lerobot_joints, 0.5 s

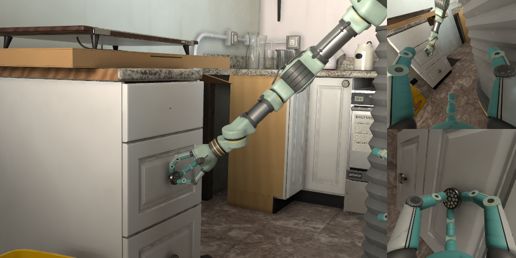R joints 23 41 -50 38 149 24 -42, 506 -633 119, 61 -50 -61, 6 -74 67, 34, tips 0 -20 145, 21 17 143, -25 12 146. L joints 34 35 -79 61 -48 86 121, 343 81 243, -25 -97 -7, -96 24 12, 142, tips 0 82 147, 71 -41 147, -71 -41 147. Torso joints 333. Camera 1203 719 480, -48 -87 -13, -87 48 2
{"right_j1.pos": 23.4, "right_j2.pos": 41.4, "right_j3.pos": -49.8, "right_j4.pos": 37.8, "right_j5.pos": 148.9, "right_j6.pos": 23.7, "right_j7.pos": -42.2, "right_grip.pos": 24, "right_thumb_x.pos": 0.0, "right_thumb_y.pos": -20.1, "right_thumb_z.pos": 144.7, "right_index_x.pos": 21.2, "right_index_y.pos": 16.5, "right_index_z.pos": 143.4, "right_middle_x.pos": -25.3, "right_middle_y.pos": 12.0, "right_middle_z.pos": 145.6, "left_j1.pos": 33.7, "left_j2.pos": 34.7, "left_j3.pos": -79.4, "left_j4.pos": 60.8, "left_j5.pos": -48.5, "left_j6.pos": 85.9, "left_j7.pos": 120.6, "left_grip.pos": 100, "left_thumb_x.pos": 0.0, "left_thumb_y.pos": 82.0, "left_thumb_z.pos": 146.6, "left_index_x.pos": 71.1, "left_index_y.pos": -41.1, "left_index_z.pos": 146.5, "left_middle_x.pos": -71.1, "left_middle_y.pos": -41.0, "left_middle_z.pos": 146.5, "t1.pos": 332.7}

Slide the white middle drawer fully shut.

{"right_j1.pos": 26.5, "right_j2.pos": 38.4, "right_j3.pos": -48.3, "right_j4.pos": 28.6, "right_j5.pos": 146.7, "right_j6.pos": 16.9, "right_j7.pos": -39.6, "right_grip.pos": 10, "right_thumb_x.pos": 0.0, "right_thumb_y.pos": -18.1, "right_thumb_z.pos": 144.6, "right_index_x.pos": 17.9, "right_index_y.pos": 10.2, "right_index_z.pos": 144.1, "right_middle_x.pos": -15.9, "right_middle_y.pos": 7.4, "right_middle_z.pos": 143.4, "left_j1.pos": 33.7, "left_j2.pos": 34.7, "left_j3.pos": -79.4, "left_j4.pos": 60.8, "left_j5.pos": -48.5, "left_j6.pos": 85.9, "left_j7.pos": 120.6, "left_grip.pos": 100, "left_thumb_x.pos": 0.0, "left_thumb_y.pos": 82.0, "left_thumb_z.pos": 146.6, "left_index_x.pos": 71.1, "left_index_y.pos": -41.1, "left_index_z.pos": 146.5, "left_middle_x.pos": -71.1, "left_middle_y.pos": -41.0, "left_middle_z.pos": 146.5, "t1.pos": 332.5}
